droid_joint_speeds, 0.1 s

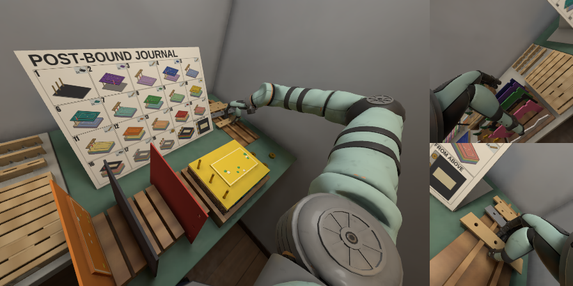R joints 102 110 -109 87 -61 36 149, 532 -562 22, 3 7 -100, 100 3 3, 26, tips 13 19 105, 18 57 106, 4 57 105. L joints 91 105 -31 134 131 -105 92, 430 270 234, 0 0 -100, -100 0 0, 81, tips 13 10 103, 18 -89 104, 3 -90 105. Torso joints 111. Base. Head -44 32. Camera 222 -63 412, 41 -59 -69, -66 -72 22

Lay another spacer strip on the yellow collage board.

[0.00, 0.00, 0.00, 0.00, 0.00, 0.00, 0.00, 0.87, 0.004, 0.046, -0.009, 0.000, 0.000, 0.000, 0.000, 0.012, -0.003, 0.00, 0.00, 0.00, 0.00, 0.00, 0.00, 0.00, 0.00, 0.000, 0.000, 0.000, 0.000, 0.000, 0.000, 0.000, 0.000, 0.000, 0.000, 0.000, 0.000, 0.00, 0.00, 0.00]
